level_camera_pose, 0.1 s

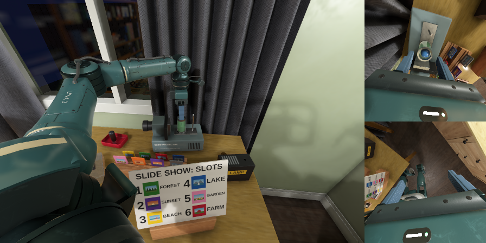R 412 89 -17, 0 100 0, 75 0 -66, 110. L -4 322 538, 1 100 1, 4 1 -100, 58. Base. Head 41 34. Camera 504, 0 56 83, 100 0 0
R603522246500600500575500434110 L499581385501600501504501400058 B500500500 E500500

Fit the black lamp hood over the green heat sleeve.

L502572382501600501504501400058
